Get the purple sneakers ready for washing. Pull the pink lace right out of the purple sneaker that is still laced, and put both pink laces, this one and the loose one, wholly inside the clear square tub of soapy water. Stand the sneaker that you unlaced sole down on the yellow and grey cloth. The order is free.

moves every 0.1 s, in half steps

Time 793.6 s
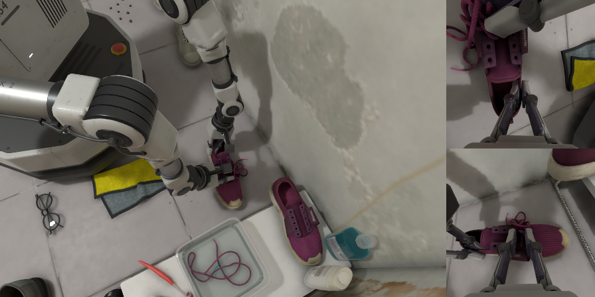C565 R515712328564570532530517406017e465596314 L503718351479593471405473483004e485597387

hold
R498500499500500500492
R497500498500500500492
R496500500500500500492
R497500501500500500495
hold
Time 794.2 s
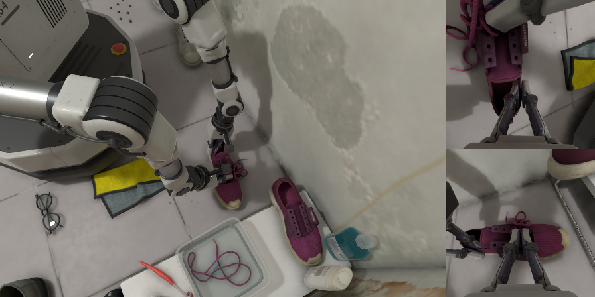C565 R515712328564570532530517406003e465596313 L503718351479593471405473483004e485597387

R500498500
hold
hold
hold
R496488495
R492478493
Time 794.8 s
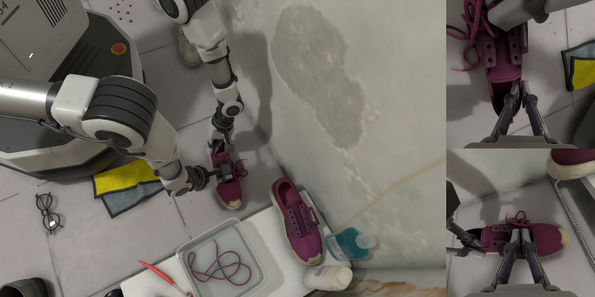C565 R514710327564570532529517406003e465595313 L503718351479593470405473483004e485597387

R494480494
hold
hold
hold
R503504504
R506512506
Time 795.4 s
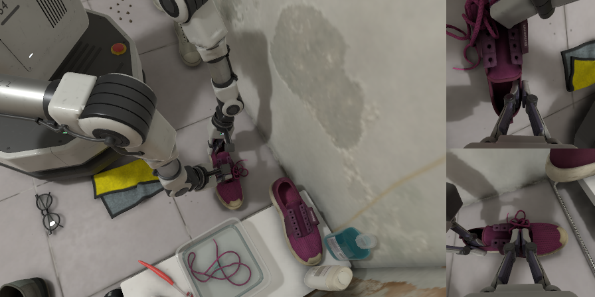C565 R514710327564570532530517406003e465594313 L503718351479593470405473483004e485597387

R504512505
hold
hold
hold
R499498502498500499513
hold
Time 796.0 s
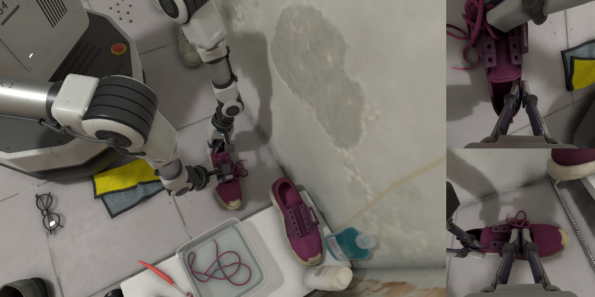C565 R515711327564570532530516406012e465596313 L503718351479593470405473483004e484597387

hold
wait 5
R501498498
hold
hold
hold
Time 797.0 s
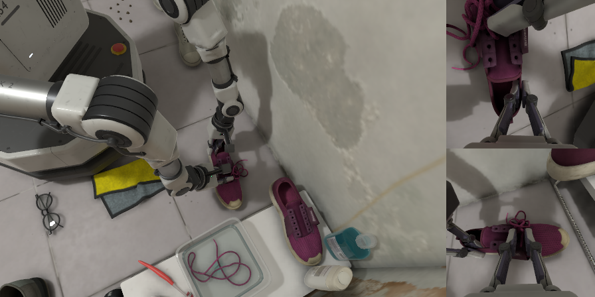C565 R515711327564570532530516406016e465596313 L503718351479593470405473483004e485597387

R497500498504500493500
R494500499508498486500
R494502499509498484500
R494502499505498487500
R496500500502498492500
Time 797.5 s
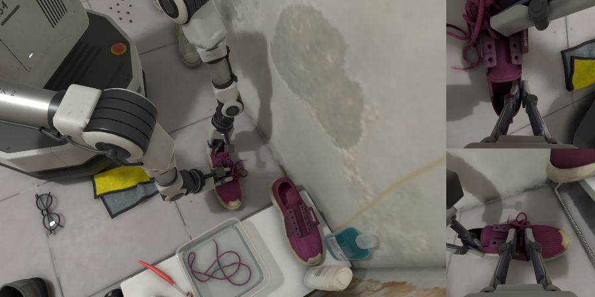C565 R514712327570562536532518407016e465600310 L503718351479593471405473483004e484597387

R497500501502500497500
hold
hold
hold
R494498499
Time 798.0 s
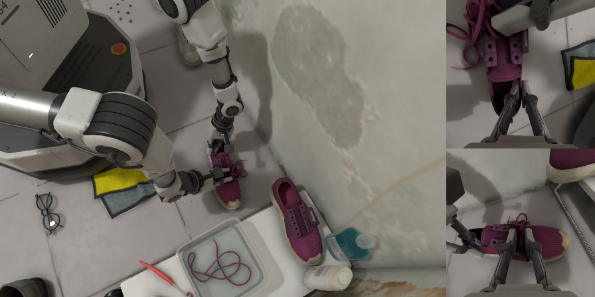C565 R514712327571560537532518407016e465601309 L502718351479593471405473483004e484597387

R490498497
hold
R494498499
hold
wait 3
R497498501499498502484
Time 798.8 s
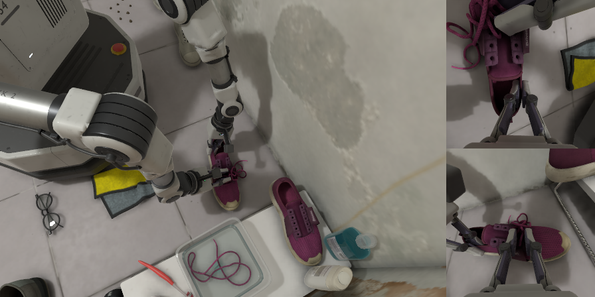C565 R513712326571560536532518407016e465600309 L502718351479593471405473484004e484597387

hold
hold
R498498499500500500500
hold
hold
hold
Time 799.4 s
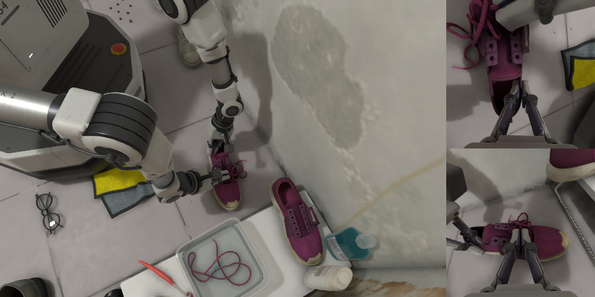C565 R512712327571560537533518407002e465600309 L503718351479593471405473484004e484597387

hold
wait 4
R500488496
R501478494
R502480497
R503488499
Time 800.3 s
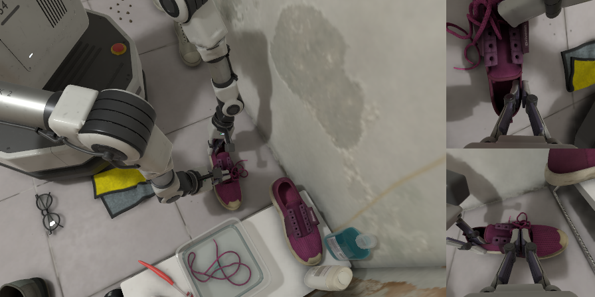C565 R513709326570561537533518407002e465598308 L503718351480593469405474484004e485597387

hold
hold
hold
R500488496
R501480494
R500482496
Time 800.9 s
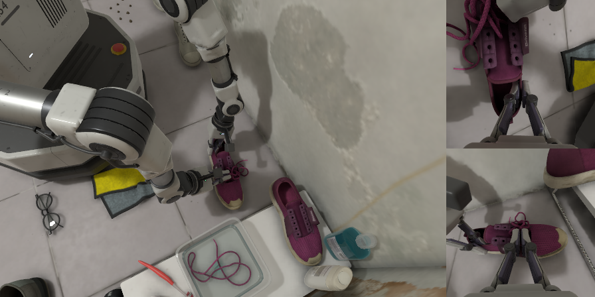C565 R513707325570561537533518407002e465596308 L503718351480593469405474484004e485597387

hold
R499492497
hold
hold
hold
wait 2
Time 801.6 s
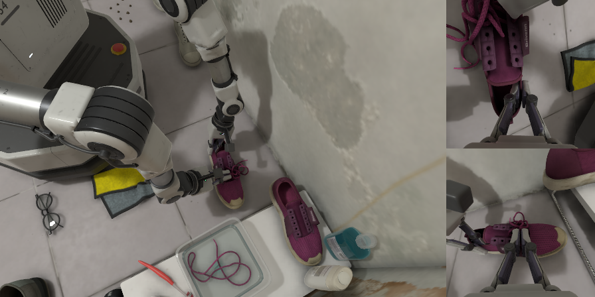C565 R513706325570561537533518407002e464595308 L503718351480593469405474484004e485597387

R498494499 L498508499503500502500
R499490497 L499514497506500501500
L499520497506498501500
L500524496506498501500
hold
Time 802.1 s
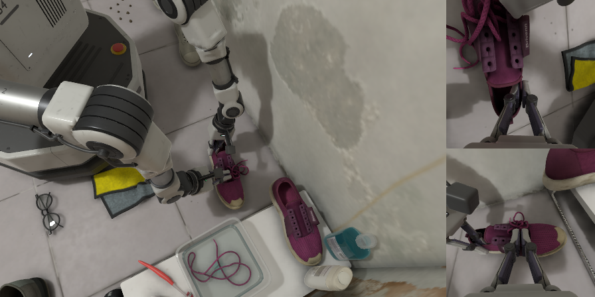C565 R513706325570561537533518407002e464594308 L503718350478594473405473483004e484598386

hold
L497524498
hold
hold
hold
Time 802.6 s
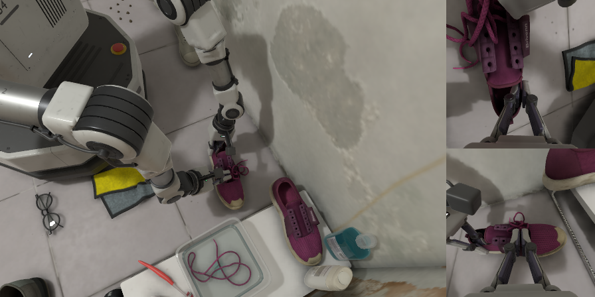C565 R513706325570561537533518407002e464595308 L503718350478594474405473482004e484598386

R501494498501500507500
R505498498500498516500
R509502500501498523500
R509504500500498528500
R509504500501498526500
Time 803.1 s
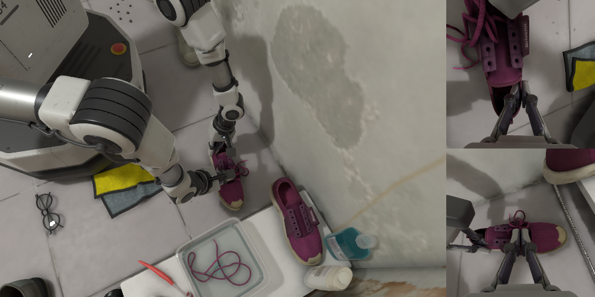C565 R515707325558572538530524408002e464592309 L504718350478594475405474482004e484598386

R507504499501498519500 L496522500
R503502499500500509500
R500500500498500503500
hold
hold
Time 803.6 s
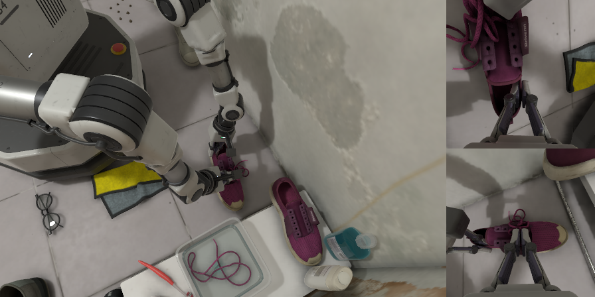C565 R516707325552576538529526408002e464591310 L504718350479594475405474482004e484599386

hold
R507502499
R513504498
R510504499
L495520504
hold
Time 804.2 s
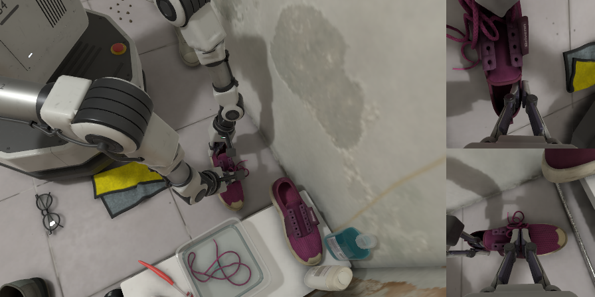C565 R518708324552576538529526408002e465592309 L504718350479594474405474482003e484599386

hold
R507504499
R514508499
R510508499
hold
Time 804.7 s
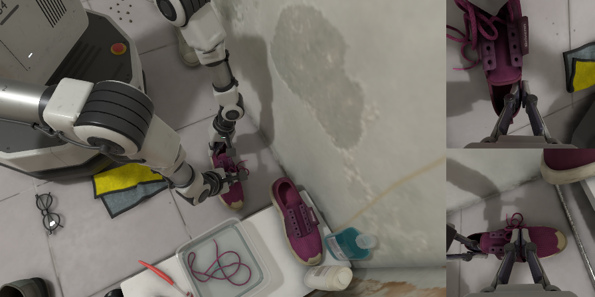C565 R520709324552576538529526408002e465594309 L504718350479594474405474482003e484599386

R500502500
hold
hold
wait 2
R499502502
hold
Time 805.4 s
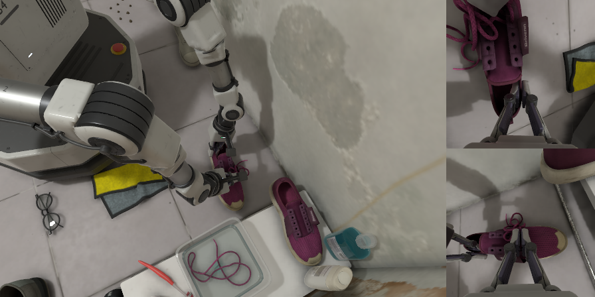C565 R520710324552576538529526408002e465595309 L504718350479594474405474482003e484599386

hold
hold
R500504496502500497500
R501508489502502492500
R502510488503504490500
R504508489502504492500
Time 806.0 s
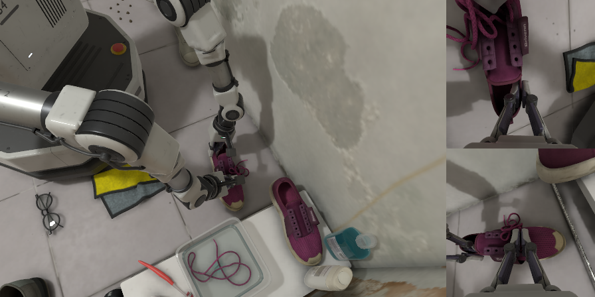C565 R520712322557573539529526408002e464597307 L504719350479594474405474482004e484599386

R502506492
R500502496499500497500
R501500498
hold
hold
R499506493
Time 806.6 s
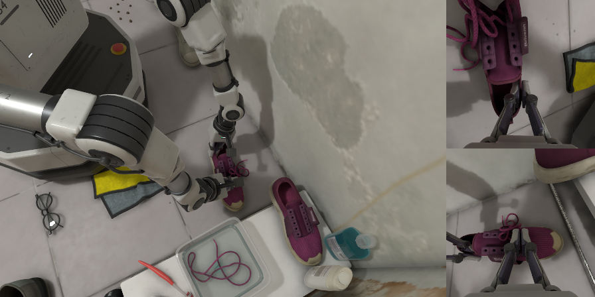C565 R520712322558572539529526408002e464598306 L504719349479594474405473482004e484599386

R501512487
R500510488
hold
hold
hold
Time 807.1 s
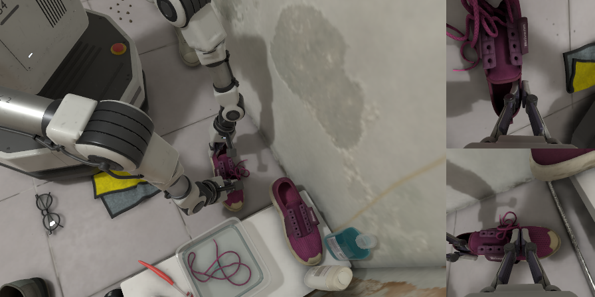C565 R520714320558572539530526408002e464600305 L504719349478594474405473481004e484599386

R501502498500500500516
hold
hold
hold
hold
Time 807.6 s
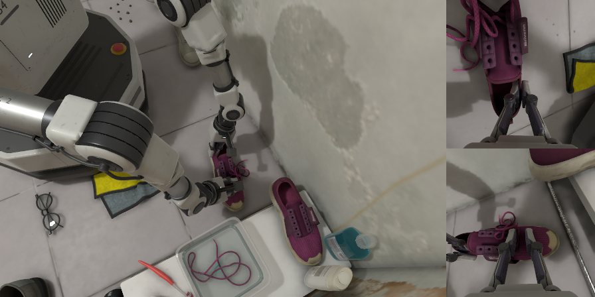C565 R520714319558571539530526408018e464600304 L504719349478594474406473481004e484599386

hold
R488486500499500497500 L493516505
R475472500499500493500 L493512505
R464470503499500490500 L493508505
R460480510499498490500 L494506503
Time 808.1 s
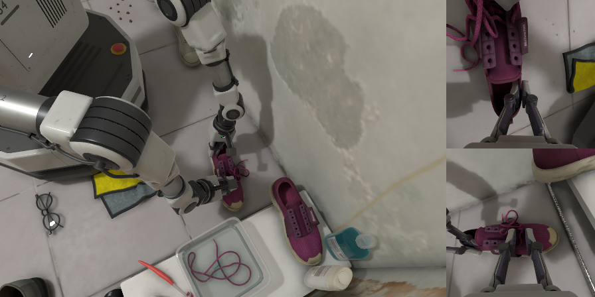C565 R516710320561569539530524408019e464596304 L504719350479594473405474482004e484599386

R463484513500498491500
R467488514501498494500
R480494507500500496500 L495506504
hold
R499500502
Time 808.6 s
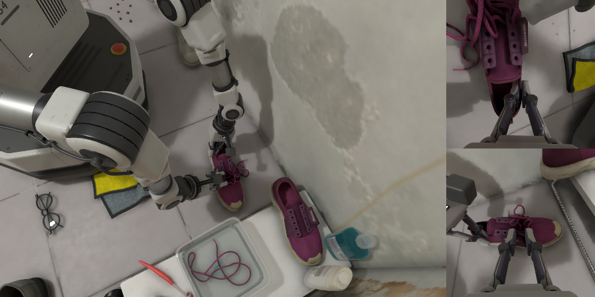C565 R509707322564566539532523408019e464593304 L504719350479594474405474482004e484598386

hold
hold
R500500500498492499497
R502500501495484497500
R502500501490478497500
R503500502489472496500
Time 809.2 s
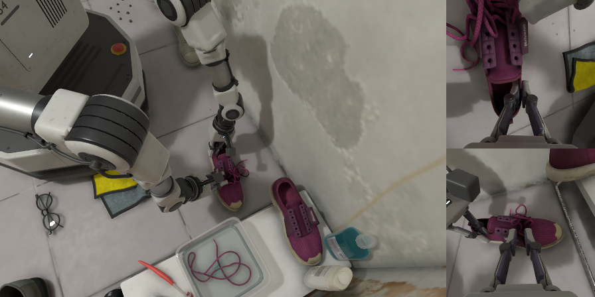C565 R510707322561566542541519411016e463593303 L504719350479594474405474482004e484598386

R503500502489468496500
R503500502487464495500
R503500502487464495500
R503502502487464495500
R503502502487464495500
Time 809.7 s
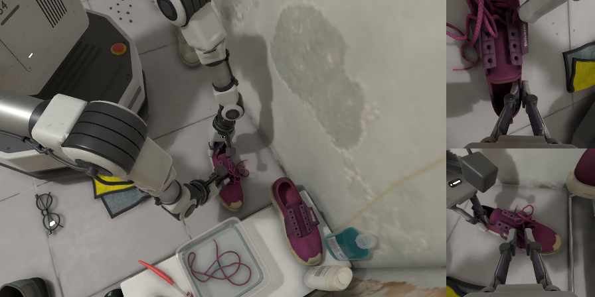C565 R511708323550569552567507426016e463594300 L504719350479594473405474482004e484598386

R503500502485464494500
R503500502485466494500
R503500502487464495500
R503502502487464495500
R502502501487466495500
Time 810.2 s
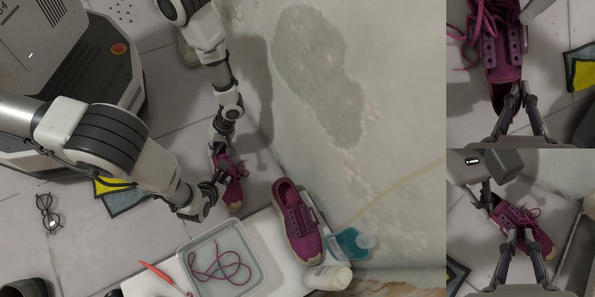C565 R512708323535574557587495452016e463595300 L504719350479594474405474482004e484598386

R501502503487466495500
R503500504487466495500
R503500502487468495500
R502502501489472496500
R500512504494484499500
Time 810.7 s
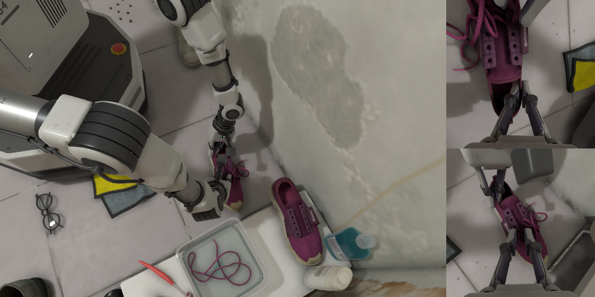C565 R512709323522579557597487480016e463597302 L504719350479594474405474482004e484598386

R502518508498494499500
R502514505498498499500
hold
hold
hold
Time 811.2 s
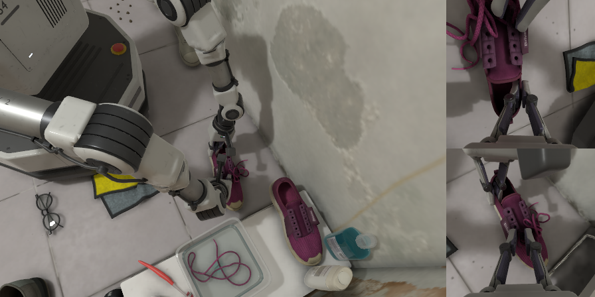C565 R513712324521580557598487483016e463600303 L503719350479594474405474482004e484598386

R499498502
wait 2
R496502503
R495504504
R495502504
hold
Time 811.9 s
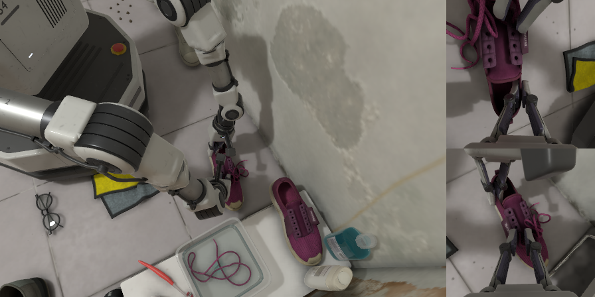C565 R512712325521580556598487483015e464600303 L503719350479594474405474482004e484598386

hold
L498504499
hold
hold
R498500499500500500485
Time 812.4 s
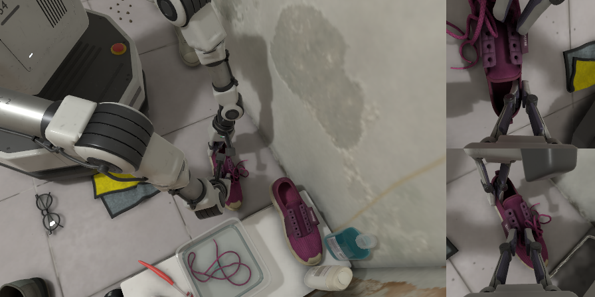C565 R512712325521580557598487483016e464600304 L503719350479594474405474482004e484598386

hold
hold
hold
hold
hold
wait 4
